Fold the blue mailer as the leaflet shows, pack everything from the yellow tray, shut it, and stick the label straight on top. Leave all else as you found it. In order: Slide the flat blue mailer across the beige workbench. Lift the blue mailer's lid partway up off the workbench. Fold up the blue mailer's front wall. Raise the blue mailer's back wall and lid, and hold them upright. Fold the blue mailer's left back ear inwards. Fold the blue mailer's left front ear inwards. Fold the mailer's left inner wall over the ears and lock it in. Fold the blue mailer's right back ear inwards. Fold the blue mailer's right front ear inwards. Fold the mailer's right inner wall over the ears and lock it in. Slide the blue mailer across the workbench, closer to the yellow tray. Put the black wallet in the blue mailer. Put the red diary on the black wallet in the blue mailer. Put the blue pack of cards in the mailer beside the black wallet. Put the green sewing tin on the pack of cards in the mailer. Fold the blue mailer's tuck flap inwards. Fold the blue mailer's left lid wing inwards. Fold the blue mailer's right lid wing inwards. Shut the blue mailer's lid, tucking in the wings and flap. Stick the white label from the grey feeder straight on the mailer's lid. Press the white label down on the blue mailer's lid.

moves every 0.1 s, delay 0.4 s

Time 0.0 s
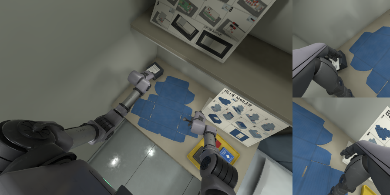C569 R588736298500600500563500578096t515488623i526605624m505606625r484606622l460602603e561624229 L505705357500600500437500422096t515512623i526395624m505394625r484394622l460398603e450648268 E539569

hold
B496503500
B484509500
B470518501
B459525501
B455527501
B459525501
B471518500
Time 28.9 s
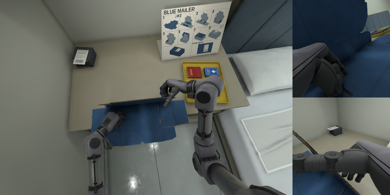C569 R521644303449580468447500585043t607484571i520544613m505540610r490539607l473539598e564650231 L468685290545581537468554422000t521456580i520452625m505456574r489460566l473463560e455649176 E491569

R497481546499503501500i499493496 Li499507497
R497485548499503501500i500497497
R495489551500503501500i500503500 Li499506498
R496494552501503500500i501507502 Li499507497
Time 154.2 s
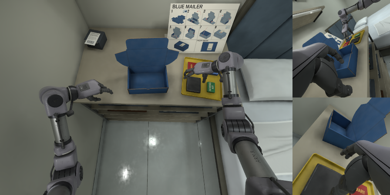C569 R575672347496600500405496530096t515488623i526605624m505606625r489540566l473537559e590629264 L447650311530594516417534456040t515491624i524416626m505457574r489460566l473462559e424644222 E491569

hold
hold
hold
hold
R500511500
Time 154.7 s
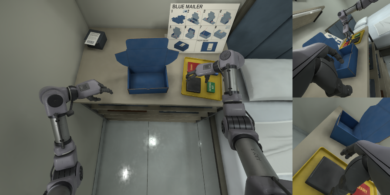C569 R580675346500600500402500517096t515488623i526605624m505606625r489540566l473537559e590627267 L447650311530594516417534456040t515491624i524416626m505457574r489460566l473462559e424644222 E491569

R501521499
R500525499
R500523500
R500520501
R501518500
R500511500
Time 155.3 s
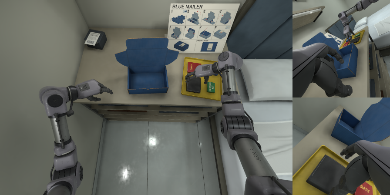C569 R580679346500600500402500518096t515488623i526605624m505606625r489540566l473537559e589627267 L447650311530594516417534456040t515491624i524416626m505457574r489460566l473462559e424644222 E491569

hold
hold
hold
Rt500508501i499493501m500497500
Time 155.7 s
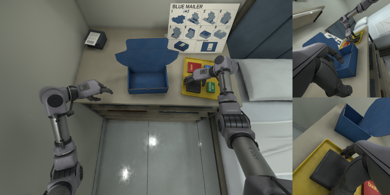C569 R580688346500600500402500518096t515488623i526605624m505606625r489540566l473537559e586627268 L447650311530594516417534456040t515491624i524416626m505457574r489460566l473462559e424644222 E491569

Rt500509501i499491501m500495500
Rt500508501i499492501
Rt500501500i500499500m500495500
Rm500495500
Rm500495500
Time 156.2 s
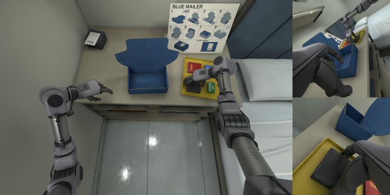C569 R580689346500600500402500518096t515488623i526605624m505606625r489540566l473537559e586627268 L447650311530594516417534456040t515491624i524416626m505457574r489460566l473462559e424644222 E491569

Rm500494501
hold
Rt500506501i500496501m500498500
Rt501515502i499493501m500495500r500500498l500500499
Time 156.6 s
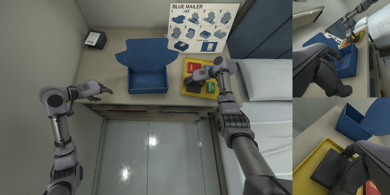C569 R580689346500600500402500518091t515494624i525600625m505601625r489540566l473537559e586627268 L447650311530594516417534456040t515491624i524416626m505457574r489460566l473462559e424644222 E491569

Rt501523502i499489502m500491500r500500497l500500497
Rt501524502i499488502m500489500
Rt501523501i499487502m500488500r500500497
Rr500500497l500500498
Rt501521501l500500498
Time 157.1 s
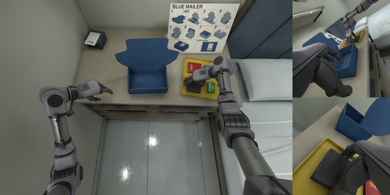C569 R580689346500600500402500518088t515496624i525598625m505598625r489540565l473537559e586627268 L447650311530594516417534456040t515491624i524416626m505457574r489460566l473462559e424644222 E491569

Rr500500497l500500498
Rl500501498
hold
Rr500501498l500501498
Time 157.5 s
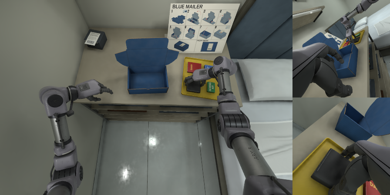C569 R580689346500600500402500518084t514498625i525597626m505597625r489540561l473537555e586627268 L447650311530594516417534456040t515491624i524416626m505457574r489460566l473462559e424644222 E491569

hold
hold
Rr500501498l500501499
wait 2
R499485500
R496470500
R483464501500499500500
R467468502500498500500
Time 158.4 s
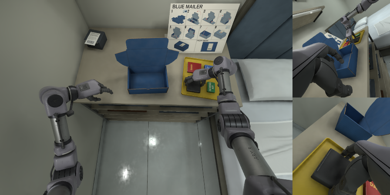C569 R580689346500600500402500518084t514498625i525597626m505597625r488542556l472539551e586627268 L447650311530594516417534456040t515491624i524416626m505457574r489460566l473462559e424644222 E491569

R453476502500497500500
R446481502500496500500
R444483502500496500500
R445484503500496501500
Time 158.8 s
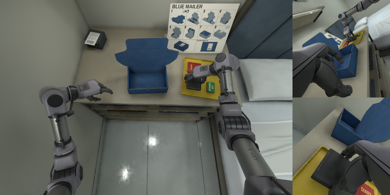C569 R575678346500600500401500517084t514498625i525597626m505597625r488542556l472539551e587628267 L447650311530594516417534456040t515491624i524416626m505457574r489460566l473462559e423644222 E491569

R443485503499495501500
R443488503499495500500
R442491502500496500500
R442493502500496500500
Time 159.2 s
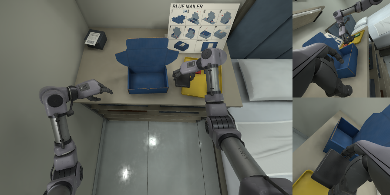C569 R554670347500600501401500512084t514498625i525597626m505597625r488542556l472539551e575631268 L447650311530594516417534456040t515491624i524416626m505457574r489460566l473462559e424644222 E491569

R443497502500496500500
R443499503500496500500
R442500502500496500500
R443501502501496500500
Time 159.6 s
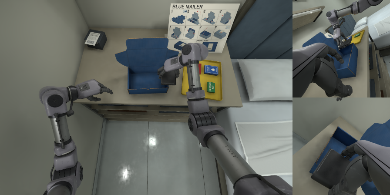C569 R531666348500600500400500506084t514498625i525597626m505597625r488542556l472539551e557630271 L447650311530594516417534456040t515491624i524416626m505457574r489460566l473462559e424644222 E491569

R449507502501496500500
R458514501500496500500
R475525500
R490533500
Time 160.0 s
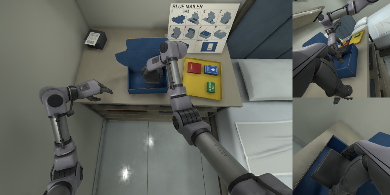C569 R507665349500600499400500500084t514498625i525597626m505597625r488542556l472539551e540625273 L447650311530594516417534456040t515491624i524416626m505457574r489460566l473462559e424644222 E491569

R500539500
R502537501
R501531501t503521501r500501500l500501499
R500522501
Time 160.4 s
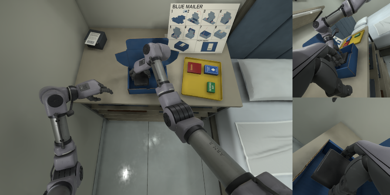C569 R492673349500600499400500495084t514498625i525597626m505597625r488542556l472539551e530618276 L447650311530594516417534456040t515491624i524416626m505457574r489460566l473462559e424644222 E491569

R500512500
hold
hold
hold
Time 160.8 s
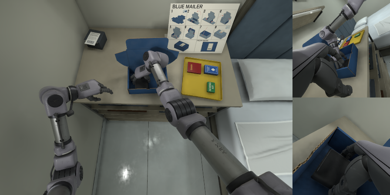C569 R493687349500600499400500496084t515498625i525597626m505597625r488542556l472540551e532614279 L447650311530594516417534456040t515491624i524416626m505457574r489460566l473462559e424644222 E491569

Rt500510501i500494501m500495500
Rt499500500i500499500m500499500
Rt500499500i500501500m500501500
hold
Rt501501500i500501500m500501500
Rt500501500i500501500m500501500
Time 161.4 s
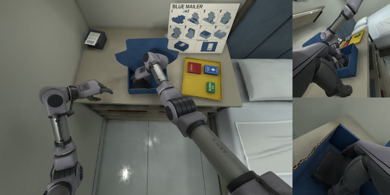C569 R493689349500600500400500496084t515498625i525597626m505597625r488543556l472540550e532612281 L447650311530594516417534456040t515491624i524416626m505457574r489460566l473462559e424644222 E491569

Rt500498500i500503500m500503500
Rm500503500
hold
Ri500499500r500499503l500499503
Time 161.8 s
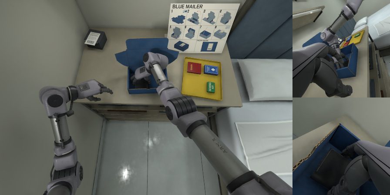C569 R493689349500600500400500496090t515494624i525600625m505599625r488543556l472540550e532612281 L447650311530594516417534456040t515491624i524416626m505457574r489460566l473462559e424644222 E491569

Rt500499500r500498506l500499504
Rr500497506l500499504
R500492501r500499505l500499504
R500476501l500499503
R500462500r500500502l500499503
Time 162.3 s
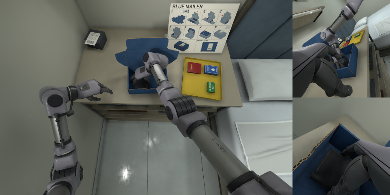C569 R493689349500600500400500496095t515492624i526602625m505602625r488543556l472540551e532612281 L447650311530594516417534456040t515491624i524416626m505457574r489460566l473462559e424644222 E491569

R500455499r500500502l500499502
R505458498500503500500r500500502l500499502
R515465497500509500500
R526478494500514500500r500500501l500500501
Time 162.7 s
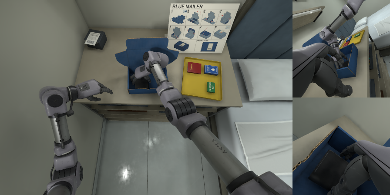C569 R493685350500600500400500496095t515491624i526601625m505602625r489540563l473539556e532615279 L447650311530594516417534456040t515491624i524416626m505457574r489460566l473462559e424644222 E491569

R533490492499517500500
R535497492499518500500
R535499493499519500500
R535499493500519500500
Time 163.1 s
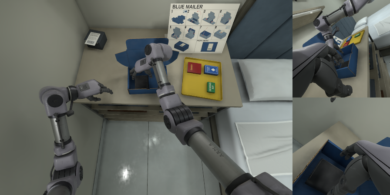C569 R495668349500600501400500501095t515491624i526601625m505602625r489540565l473537559e531621273 L447650311530594516417534456040t515491624i524416626m505457574r489460566l473462559e424644222 E491569

R534499493500518500500
R535499493500519500500
R535499493499519500500
R534499493499518500500
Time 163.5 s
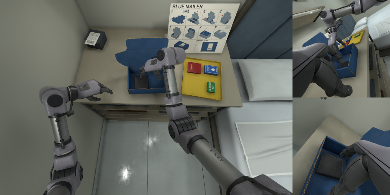C569 R509665346500600500403500526095t515491624i526601625m505602625r489540566l473538559e537632265 L447650311530594516417534456040t515491624i524416626m505457574r489460566l473462559e424644222 E491569

R534499494500519499500
R534500497500518499500
R534501501500518500500
R534502507500518500500
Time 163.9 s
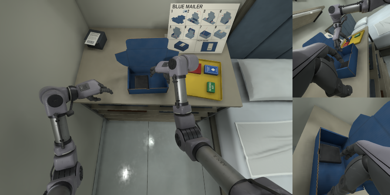C569 R523664343499600500414499550095t515491624i526601625m505602625r489540566l473538559e545639257 L447650311530594516417534456040t515491624i524416626m505457574r489460566l473462559e424644222 E491569

R534504513500519500500
R532505518500519500500
R533507523500519500500
R533508526500519499500
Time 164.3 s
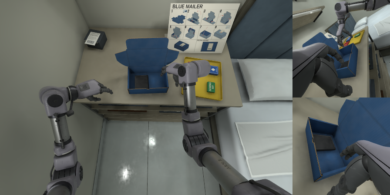C569 R537664342500600500430500571095t515491624i526601625m505602625r489540566l473538559e554643251 L447650311530594516417534456040t515491624i524416626m505457574r489460566l473462559e424644222 E491569

R532508528500518499500
R532509528501518499500
R533509529501519500500
R533509529500519500500
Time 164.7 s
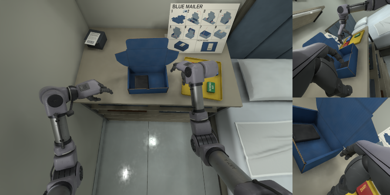C569 R551666348499600500452500587095t515491624i526601625m505602625r489540566l473538559e563643253 L447650311530594516417534456040t515491624i524416626m505457574r489460566l473462559e424644222 E491569

R532508529500518499500
R532508529501519499500
R532509528501519499500
R531509527500518499500
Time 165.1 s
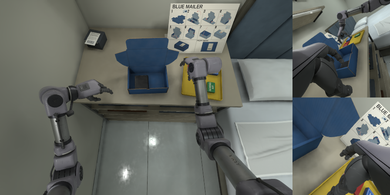C569 R564670360499600500476500597095t515491624i526601625m505602625r489540566l473538559e568639259 L447650311530594516417534456040t515491624i524416626m505457574r489460566l473462559e424644222 E491569

R527507525500516499500
R519505519501511500500
R508503508501505500500
hold
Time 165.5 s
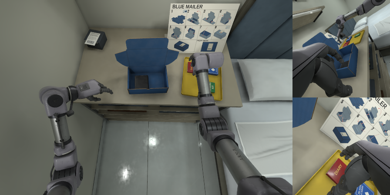C569 R577673371499600500502500600095t515491624i526601625m505602625r489540566l473538559e569632268 L447650311530594516417534456040t515491624i524416626m505457574r489460566l473462559e424644222 E491569

hold
R499500500
R499505501i500501500
R498516501
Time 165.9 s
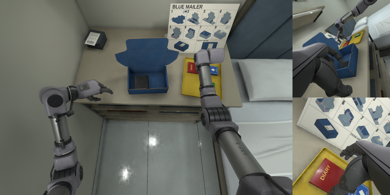C569 R586675379499600500519500598095t515491624i526601625m505602625r489540566l473538559e570626275 L447650311530594516417534456040t515491624i524416626m505457574r489460566l473462559e424644222 E491569

R497523501
R497524500
R499521500
R500520500
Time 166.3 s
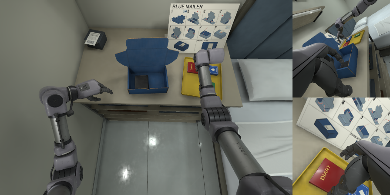C569 R586676379500600500519500598096t515491624i526602625m505602625r489540566l473538559e569626275 L447650311530594516417534456040t515491624i524416626m505457574r489460566l473462559e424644222 E491569

R500515500
hold
hold
R500501500
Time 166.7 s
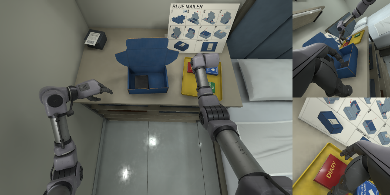C569 R585685379500600500519500598096t515491624i526602625m505602625r489540566l473538559e568624276 L447650311530594516417534456040t515491624i524416626m505457574r489460566l473462559e424644222 E491569

Rm500501500
hold
Rt500505500i500496500m500497500
Rt500507500i499494500m500495500
Rt500506500
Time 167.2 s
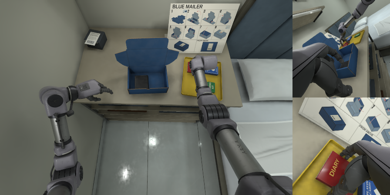C569 R585689379500600500519500598096t515491624i526602625m505602625r489540566l473538559e567623277 L447650311530594516417534456040t515491624i524416626m505457574r489460566l473462559e424644222 E491569

Rt500506500i500495500m500495500
Rt500506500i499495500m500494500
Rt500502500i500499500
Rm500494500
Rt500508501i500496501m500498501
Rt500517501i499492501m500495500r500500498l500500498
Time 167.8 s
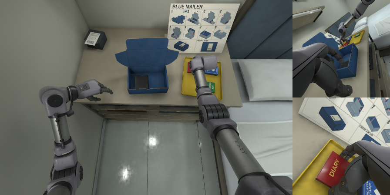C569 R585689379500600500519500598084t515498624i525596625m505599625r489540566l473538559e567623277 L447650311530594516417534456040t515491624i524416626m505457574r489460566l473462559e424644222 E491569

Rt501525500i499488501m500491500r500500497
Rt501525500i499488501m500490500l500500497
Rt502523500i499487501m500489500r500500497
Rr500500497l500500498
Rl500500498
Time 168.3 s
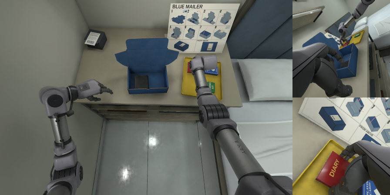C569 R585689379500600501519500598081t515500624i525595625m505596625r489540565l473538559e567623277 L447650311530594516417534456040t515491624i524416626m505457574r489460566l473462559e424644222 E491569

Rr500500497l500500498
hold
Rr500501497l500501498
hold
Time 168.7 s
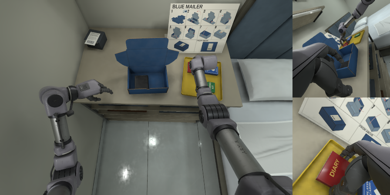C569 R585689379500600500519500598080t514501624i525595625m505596625r489540561l473538556e567623277 L447650311530594516417534456040t515491624i524416626m505457574r489460566l473462559e424644222 E491569

hold
Rt503523500r500501499l500501498
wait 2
R499485499
R497470498499498500500
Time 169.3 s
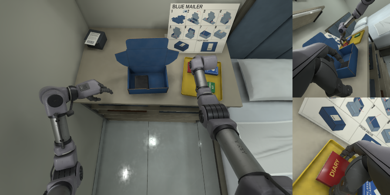C569 R585689379500600500519500598080t514501624i525595625m505596625r488541557l473539553e567623277 L447650311530594516417534456040t515491624i524416626m505457574r489460566l473462559e424644222 E491569

R489465492500493500500
R479472484500487500500
R470482476500483500500
R467487474500482500500
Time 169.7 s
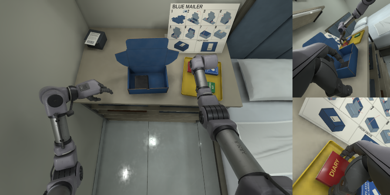C569 R584685379500600500518500598080t515501624i525595625m505596625r488542556l472539551e567624277 L447650311530594516417534456040t515491624i524416626m505457574r489460566l473462559e424644222 E491569

R466490475499481500500
R466490475499480500500
R466490475500480501500
R466490474500480501500
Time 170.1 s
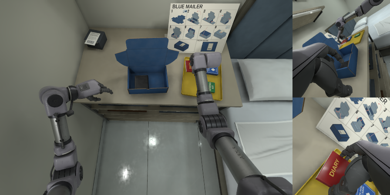C569 R576675372500600500500500600080t515501624i525595625m505596625r488542556l472539551e568632269 L447650311530594516417534456040t515491624i524416626m505457574r489460566l473462559e424644222 E491569

R466490474499480501500
R466490475499480500500
R465491476500480500500
R465491477500481501500
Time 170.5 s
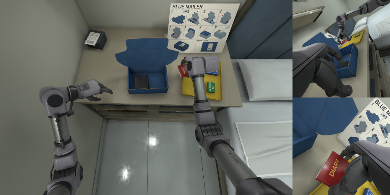C569 R562671362500600501474499596080t515501624i525595625m505596625r488542556l472539551e566638261 L447650311530594516417534456040t515491624i524416626m505457574r489460566l473462559e424644222 E491569

R466493481499481501500
R466494486499481501500
R465495492500481500500
R465497495500481500500
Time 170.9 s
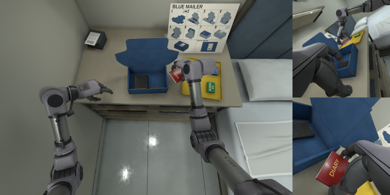C569 R548667351501600501448500586080t515501624i525595625m505595625r488542556l472539551e561641255 L447650311530594516417534456040t515491624i524416626m505457574r489460566l473462559e424644222 E491569

R465499499500481500500
R466499502500481501500
R466500503499481501500t501523500r500501499l500501500
R465500504499481500500
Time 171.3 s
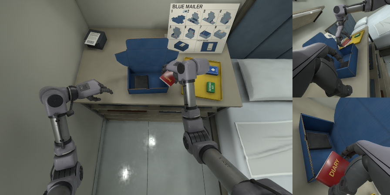C569 R534665346500600501427500569080t515501624i525595625m505595625r488542556l472539551e553641255 L447650311530594516417534456040t515491624i524416626m505457574r489460566l473462559e424644222 E491569

R465500504500481500500
R465500504500481500500
R466500503500481500500
R465500504500481500500
